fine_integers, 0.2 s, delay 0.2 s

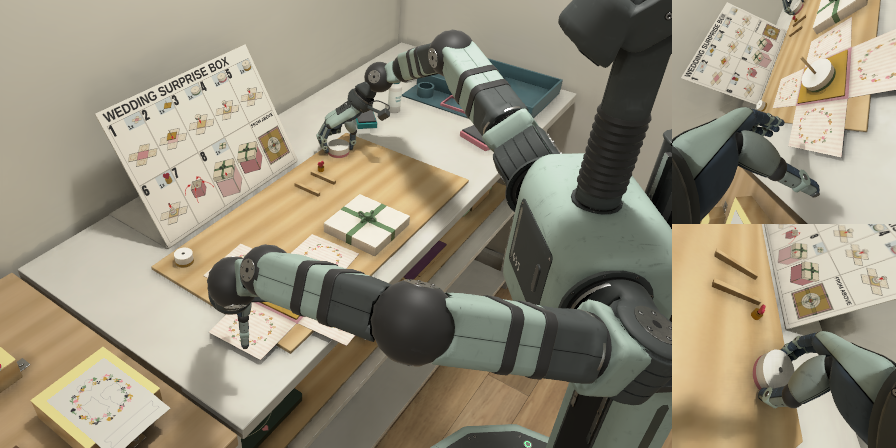R 376 -670 25, 0 -1 -100, 100 9 0, 47, tips 13 9 104, 20 69 105, 5 68 105, -8 34 52. L 577 -29 92, 0 0 -100, -25 97 0, 81, tips 13 10 103, 18 -89 104, 3 -89 105, -11 -90 102. Base. Camera 468 718 880, -5 -78 -62, -100 6 1
37589,-66998,2549,21143,23140,-24,4712,1265,860,10432,1975,6881,10517,475,6783,10500,-843,3385,5196,57674,-2856,9199,-3960,31123,26,8060,1261,1029,10332,1774,-8899,10427,337,-8949,10526,-1056,-9013,10209,0,0,0

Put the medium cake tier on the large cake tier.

37520,-66914,6024,21143,23140,-22,3252,1366,1586,10435,1910,6463,10489,476,6352,10421,-842,3384,4937,57677,-2850,9201,-3961,31126,11,8060,1261,1029,10332,1774,-8899,10427,337,-8949,10526,-1055,-9014,10209,3,-2,2
